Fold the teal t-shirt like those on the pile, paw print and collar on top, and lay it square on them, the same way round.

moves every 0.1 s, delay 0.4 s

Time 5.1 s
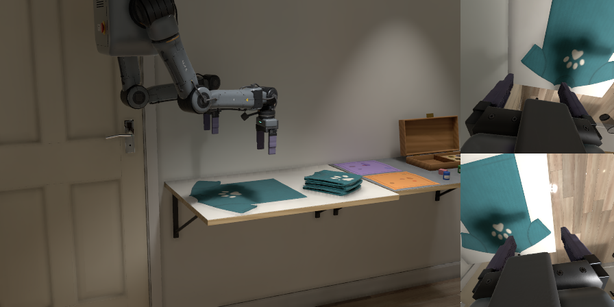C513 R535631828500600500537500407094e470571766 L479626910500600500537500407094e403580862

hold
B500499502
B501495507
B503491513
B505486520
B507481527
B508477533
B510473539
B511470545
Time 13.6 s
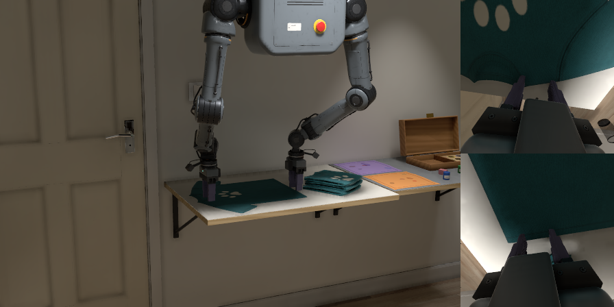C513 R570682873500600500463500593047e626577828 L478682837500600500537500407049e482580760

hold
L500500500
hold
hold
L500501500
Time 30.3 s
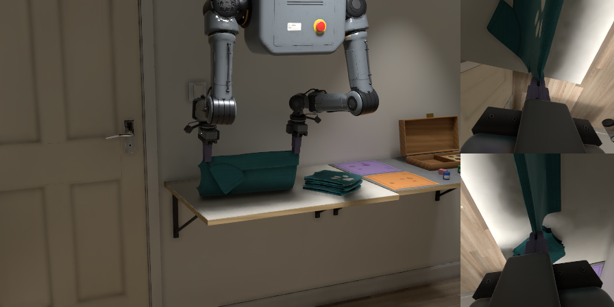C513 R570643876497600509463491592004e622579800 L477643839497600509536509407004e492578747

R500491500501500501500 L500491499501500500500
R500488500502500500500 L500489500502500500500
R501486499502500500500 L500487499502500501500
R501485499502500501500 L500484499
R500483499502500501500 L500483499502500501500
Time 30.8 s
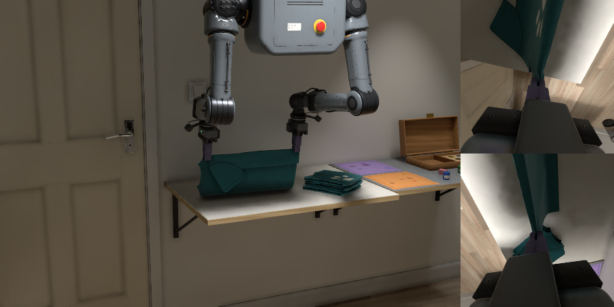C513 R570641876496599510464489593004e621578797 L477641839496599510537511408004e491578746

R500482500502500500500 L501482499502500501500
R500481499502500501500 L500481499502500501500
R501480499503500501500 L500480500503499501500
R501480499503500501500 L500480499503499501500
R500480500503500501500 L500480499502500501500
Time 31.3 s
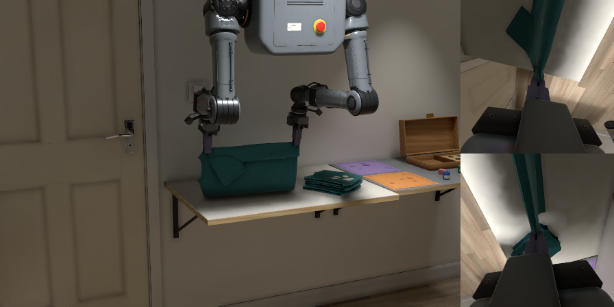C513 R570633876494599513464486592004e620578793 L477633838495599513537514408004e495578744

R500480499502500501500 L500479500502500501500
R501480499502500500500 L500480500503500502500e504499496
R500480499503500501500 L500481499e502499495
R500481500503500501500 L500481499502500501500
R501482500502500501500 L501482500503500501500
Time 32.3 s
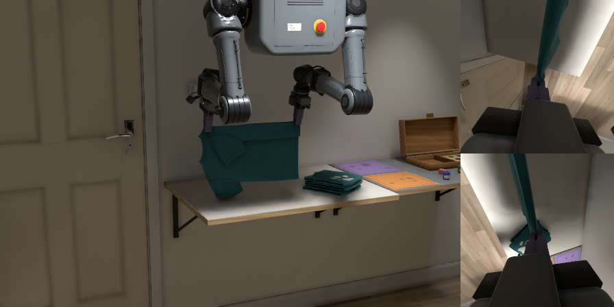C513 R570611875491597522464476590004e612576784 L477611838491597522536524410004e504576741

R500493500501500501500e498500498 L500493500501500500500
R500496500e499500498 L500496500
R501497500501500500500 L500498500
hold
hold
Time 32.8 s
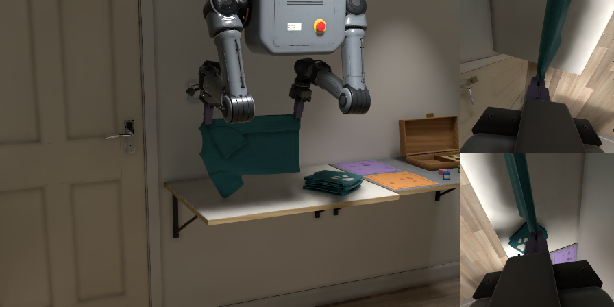C513 R571604874490596525464473589004e611576783 L477604837489596525536527411004e507576742

hold
hold
hold
hold
hold
hold
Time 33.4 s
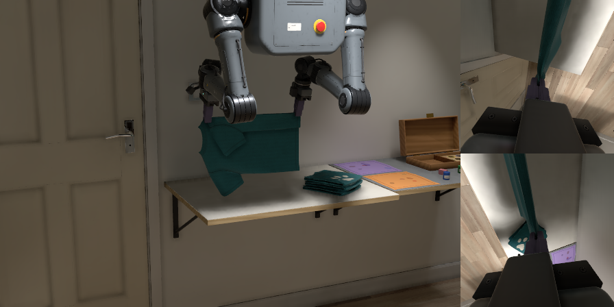C513 R571602874489596526464472589004e611576783 L477603837490596525536527411004e508576742

hold
R500501501 L500500500501500501500
R499502502 L500501501
R499503502 L499503502
R499504504 L498505504
R498506505 L497506505
R497507507 L497506507
R497506509 L497505509
R496504511499500499500 L495504511500500499500
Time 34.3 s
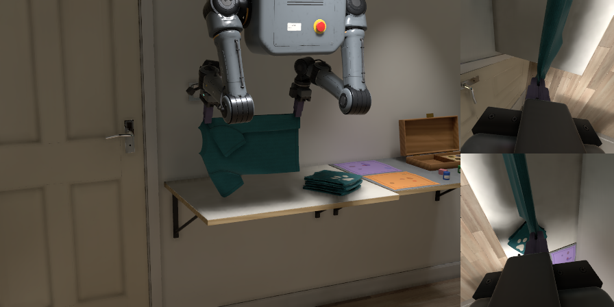C513 R570604875490596526464472589004e611576783 L477604838489596526536528411004e506576741

R494503514 L494503514499500499500
R493502516499500500500 L494502516
R493502517499500500500 L493502517499500500500
R493502516 L493502516
R495502517499500499500 L494502517499500500500
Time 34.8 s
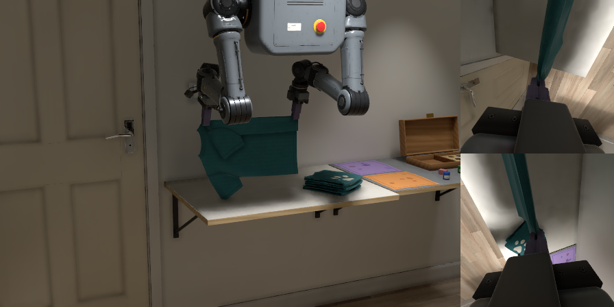C513 R569607879490596525464473589004e611577788 L475607842490596526536528411004e505577745

R494503516 L493503516
R493504516 L493504516499500500500
R495506515499500500500 L494507514
R495509514 L495509514499500499500
R494511513 L494510513
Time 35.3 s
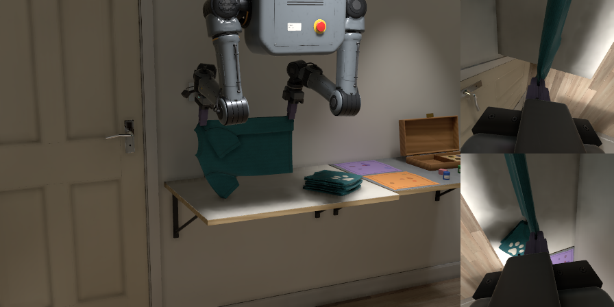C513 R565608889491597523464476590004e605580798 L472608852490597523536525410004e502580757

R496511514500500499500 L495511513
R495511513499500499500 L495512513
R494511513 L494511513499500500500
R495511512 L495511512
R496511512499500500500 L495511512
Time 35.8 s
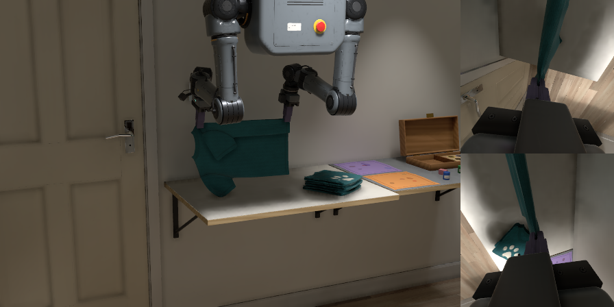C513 R561613897491597521464477590004e604580807 L468613860491597522536523410004e498580765

R495511512 L495511512499500500500
R495511512 L494511512
R496512513500500499500 L495512512
R496513512499500499500 L496512512500500499500
R495512512 L495512512
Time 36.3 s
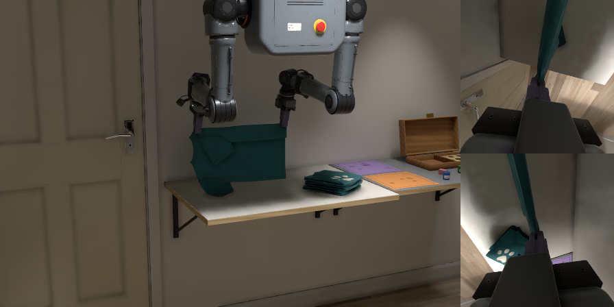C513 R558619904492598519464479591004e604580815 L465619867492598520536522409004e492580770

R495512512 L495512512499500500500
R496512511499500500500 L495513511
R496512511 L495512511
R495513511 L496513511500500500500
R496512510 L496512510
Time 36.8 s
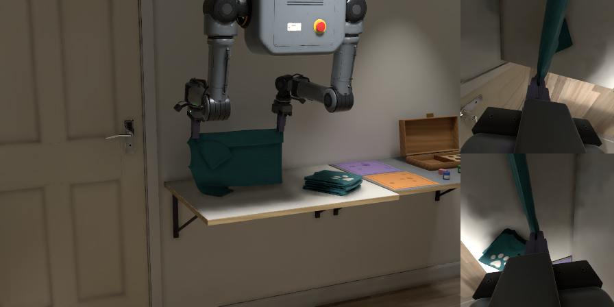C513 R556626910493598518464480591004e604579823 L463625873493598519537520409004e488580776

R497510509500500500500 L496510509499500500500
R498509508 L497509507
R498508506 L498508506
R498507504499500499500 L498507504
R498505504 L498505503
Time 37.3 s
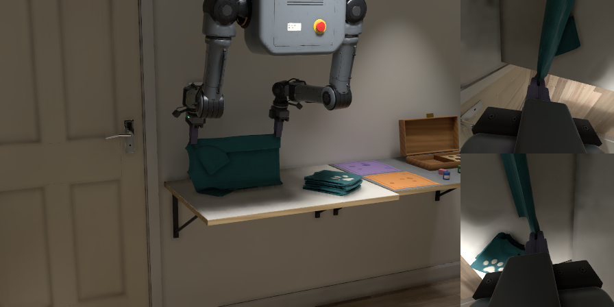C513 R553633917493598517464482591004e603578831 L460633880492598517537519409004e482578782

R499503503 L498503503
R500502501 L500502502500500499500
hold
hold
hold
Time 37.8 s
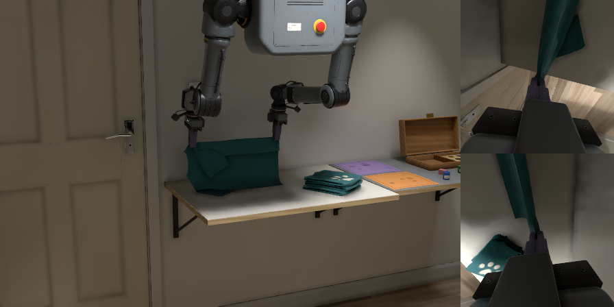C513 R552637920494599516463483591004e603577835 L459637883493598517537518409004e480577786

hold
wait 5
R499500502501500501500 L499500501
R499499503 L498500502
R499499505502500501500 L497499505501500501500
R497499508503500501500 L497499508502500502500
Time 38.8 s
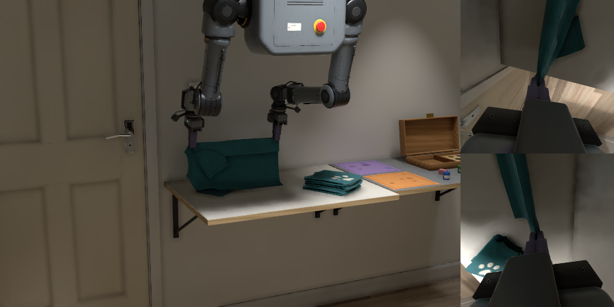C513 R552638920494599516463483591004e603577836 L459637883493598517537518409004e480577786

R496499510503500501500 L496499510504500502500
R496500512504500502500 L495499512505500502500
R496501512505500502500 L494500512505500502500
R495501513506500502500 L495501512505500502500
R495502513505500502500 L495503512505500502500
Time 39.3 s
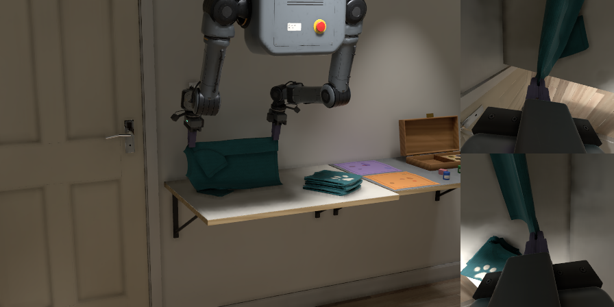C513 R551637923492598519464479591004e603576837 L458637886492598519536520409004e479576787

R496504511505500502500 L495504512505501502500
R496506510505500502500 L496505511505500502500
R496508509504500502500 L496508510505500502500
R496509510504500502500 L496510509504500501500
R497510509504500501500 L496510509503500501500
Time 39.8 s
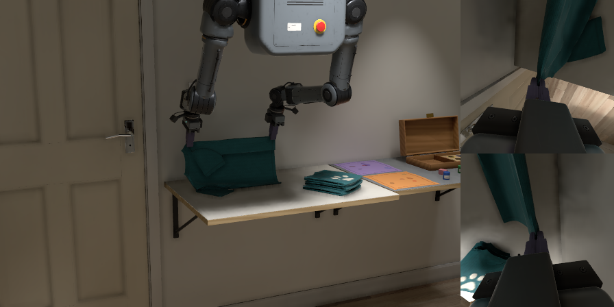C513 R548638930488595528465470588004e605575841 L455638893488595528535530411004e474575789

R497510509503500501500 L497510509503500501500
R496510509503500501500 L497510508503500501500
R496509508503500501500 L496509508503500501500
R497510507502500501500 L497509508503500501500
R498508507502500501500 L498509506502500501500
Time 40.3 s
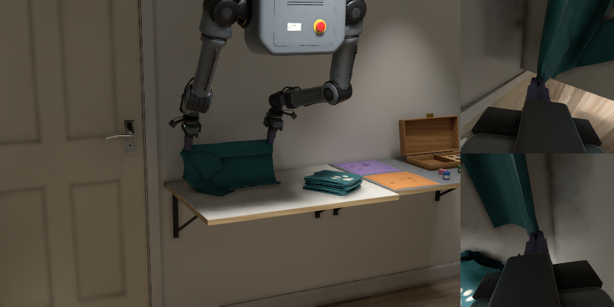C513 R546643935486593535466462586004e606574844 L453643898486593535534537414004e471574791

R499506505 L498507505501500501500
R499505502 L498504503
R499503502 L499502502
hold
L500501500
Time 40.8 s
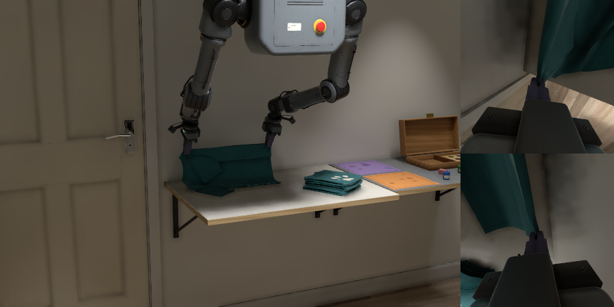C513 R545648939484591539466458584004e604572848 L451648902484591539534542415004e470572795

hold
hold
hold
hold
hold
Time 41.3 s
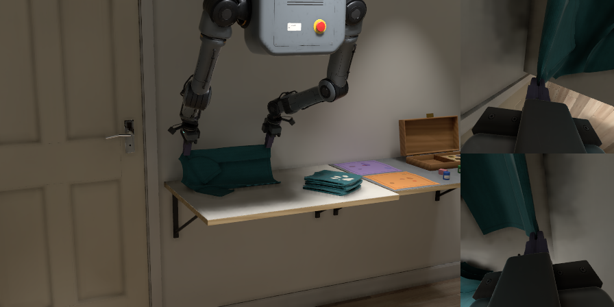C513 R544649940484591539466458584004e603571849 L451650903484591539533542415004e470572796

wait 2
R501501499501501500500 L500500499501500500500
R502502497 L501500498502500500500
R503504494501500500500 L502503495
R503504492 L503504492
R504505489501500500500 L504504490501500501500
R505505487 L505505487502500501500
R506504486501500501500 L506505486
R506503486502500501500 L506504485
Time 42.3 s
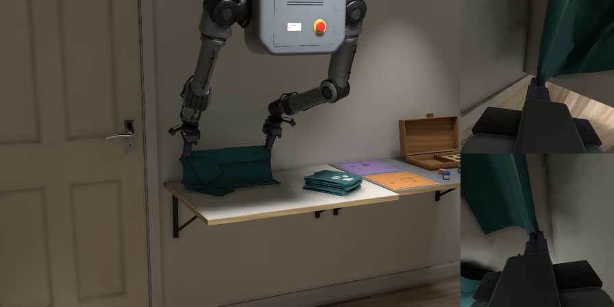C513 R545650938484590540467457584004e604572847 L452650901484590540533543416004e470572794

R506503486 L506502486501500500500
R506503486501500500500 L505502485502500501500
R506503486502500501500 L505503485e503504482
R506503485 L506503486502500501500
R506504485502500501500 L507504486502500501500
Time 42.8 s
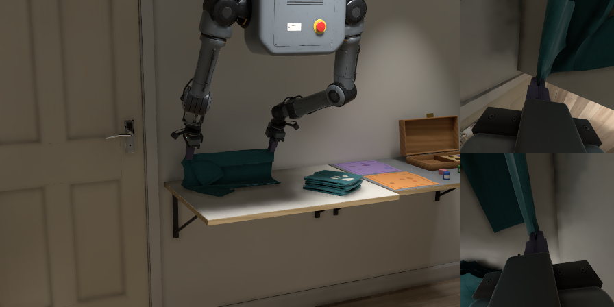C513 R548653931483589542467455583004e610575841 L455652894484589542533545417004e471575786

R505504486502500501500 L505504486502500501500
R506505487502500500500 L505505486502500501500
R505506488502500500500 L504507487502500501500
R505508488502500501500 L505508488502500501500
R505509488502500501500 L505508488
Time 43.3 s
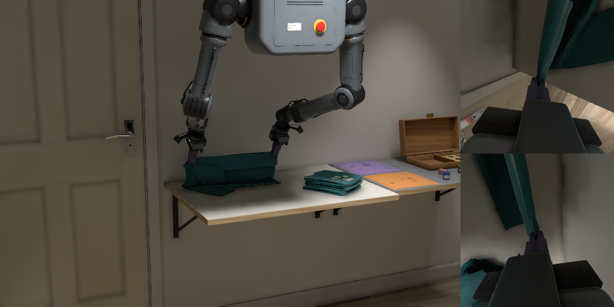C513 R551655922482588545468452582004e616577834 L458654886482588545532548418004e471577776

R504508490 L504508490502500500500
R503507493501500500500 L502507493
R502504496e500502494 L501505495
R502503497 L501503498
L500501499
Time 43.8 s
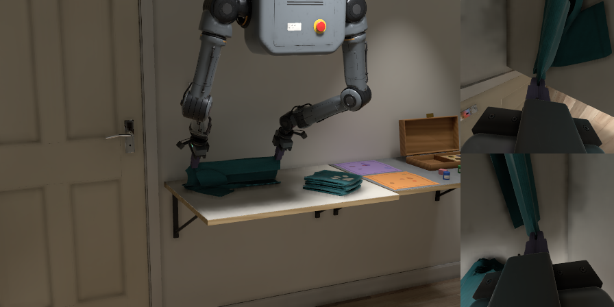C513 R554659915481586547468449580004e622577828 L461658879481586547532551420004e471578769

hold
hold
hold
hold
hold
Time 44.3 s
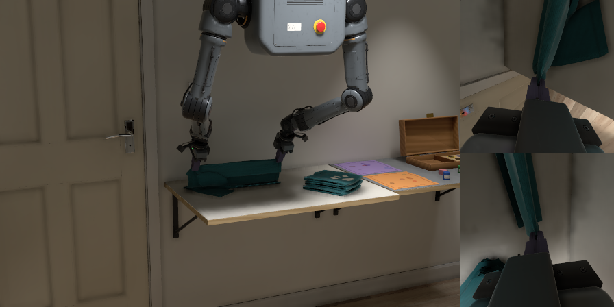C513 R555661914481586548468449580004e622578826 L462660877481586548532552421004e472578767

hold
R500501500 L500501499500500501500
R500502499501500501500 L500503499
R501504498 L500505498
R502507497 L501507497501500501500
R502509497501500500500 L502509496502500501500
R501511496502500501500 L502511495
R502512494502500501500 L502512494502500500500
R502513494502500501500 L502513494502500501500
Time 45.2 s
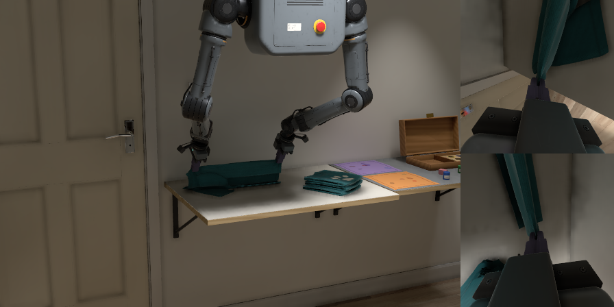C513 R555662913480585548469448579004e622578826 L462662876481586548531552420004e472578767

R503514494502500500500 L503514493502499501500
R503513494502500500500 L503513494502499501500
R503512493502500501500 L503512492502500501500
R503511491503500501500 L503511492503500501500
R504510490503501501500 L504510490503500501500
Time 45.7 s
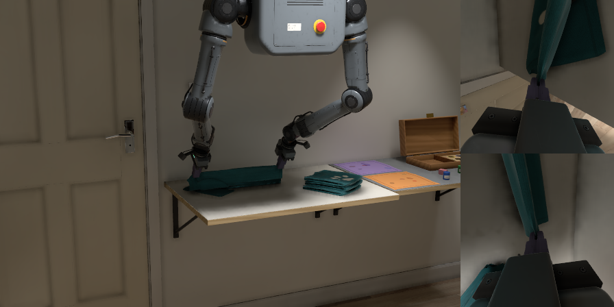C513 R556668910479584551469445578004e622578825 L463668873480584551531555422004e473578766

R505509489503500501500 L504508489503500501500
R504507488503500501500 L504508488502500501500
R505507488502500501500 L505508488502500501500
R505508488502500501500 L505507489503500501500
R505508489502500501500 L505507489502500501500
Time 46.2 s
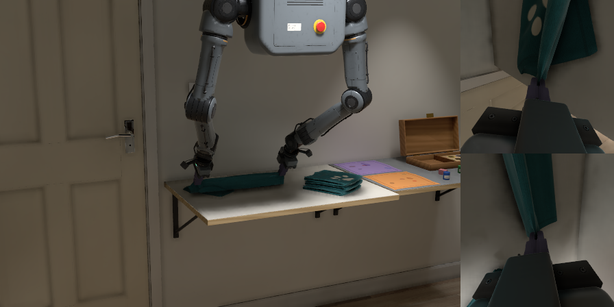C513 R558674907478581554470442576004e621579822 L464674870478581554530558425004e475579765

R504508488502500501500 L505508488502500501500
R504508488502500500500 L504508488502500501500
R505507489502500500500 L504508489
R504507491 L503507490501500501500
R504506493 L503506492
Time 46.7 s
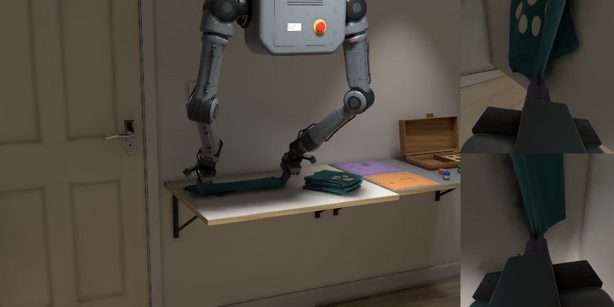C513 R561679900477578558471438573004e623579818 L467679862477578558529562427004e477579761

R503505494 L503505493
R502503496 L502503496
R501502497 L501502498
R501501499501500501500
L499500500
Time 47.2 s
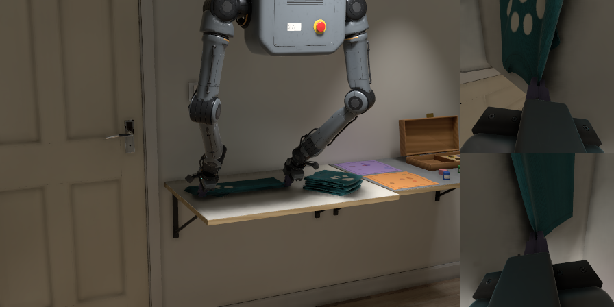C513 R563683894476577560472436571004e623579815 L470683857476577559528564429004e479579759

R500500500500500500500
L499500500501500500500
hold
hold
hold
